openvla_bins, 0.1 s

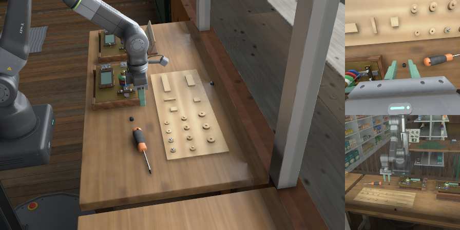R -107 -55 1287, 5 79 61, 16 60 -79, 31. Base. Camera 815, -4 -79 -61

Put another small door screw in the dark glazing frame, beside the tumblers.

139 137 117 128 128 128 72 128 128 128
